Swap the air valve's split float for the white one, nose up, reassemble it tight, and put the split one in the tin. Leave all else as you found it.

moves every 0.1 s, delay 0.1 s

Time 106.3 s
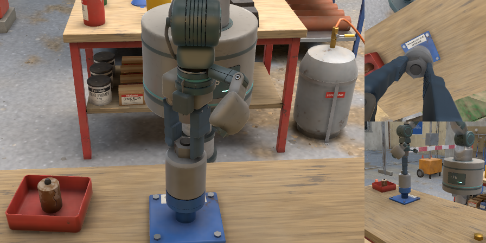C532 R505633438500600500571500429039e510511513

R490500497500558500500
R490500499500558501500
R490500502500558501500
R490500504500558501500
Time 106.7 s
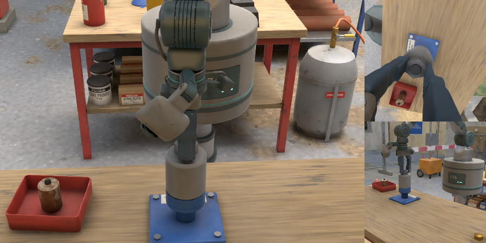C532 R501633436500600500491500400039e508512512

R491500506501558500500
R492500508501558500500
R494500509501558500500
R496499510501555500518
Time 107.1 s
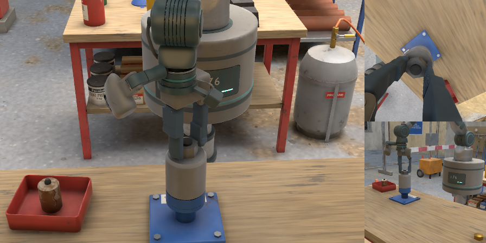C532 R497633439500600499418500443039e506511513

R498499507501535500500
hold
hold
hold
